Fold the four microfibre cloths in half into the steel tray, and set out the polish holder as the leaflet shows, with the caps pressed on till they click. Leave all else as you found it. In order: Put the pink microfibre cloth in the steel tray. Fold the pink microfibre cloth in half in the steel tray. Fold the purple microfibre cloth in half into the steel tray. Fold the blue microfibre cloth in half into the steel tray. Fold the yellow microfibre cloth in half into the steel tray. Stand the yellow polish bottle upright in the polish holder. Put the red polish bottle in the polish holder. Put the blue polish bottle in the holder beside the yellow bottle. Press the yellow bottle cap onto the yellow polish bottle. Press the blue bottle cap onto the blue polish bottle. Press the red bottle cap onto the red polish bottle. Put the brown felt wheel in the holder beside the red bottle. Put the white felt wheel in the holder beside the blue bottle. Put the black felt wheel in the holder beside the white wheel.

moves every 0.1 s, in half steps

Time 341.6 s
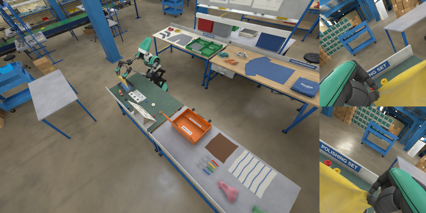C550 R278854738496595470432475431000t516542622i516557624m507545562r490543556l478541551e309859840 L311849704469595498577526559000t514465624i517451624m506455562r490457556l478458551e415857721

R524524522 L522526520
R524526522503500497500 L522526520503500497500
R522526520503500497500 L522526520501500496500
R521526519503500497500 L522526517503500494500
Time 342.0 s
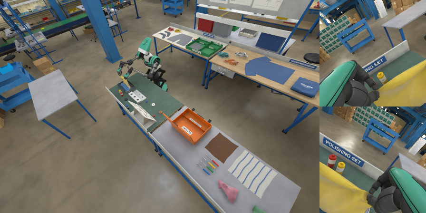C550 R283860742497596472432477431000t516542622i516557624m507545562r490543556l478541551e309863845 L316855709472596500577523559000t514465624i517451624m506455562r490457556l478458551e419862721

R521528519504500498500 L521528519
R522528520506500497500 L522526520503500497500
R522526520 L522526520503500497500
R522526520503500497500 L522526520503500497500
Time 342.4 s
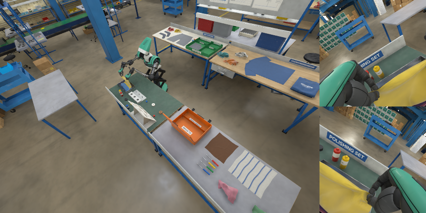C550 R288866746499597474431480430000t516542622i516557624m507545562r490543556l478541551e310867849 L321861713474597501578520560000t514465624i517451624m506455562r490457556l478458551e424866721

R522528520503500497500 L521526519503500497500
R521528519503500497500 L522528517504500496500
R521526519504500496500 L522528517
R522526520 L521526519503500497500
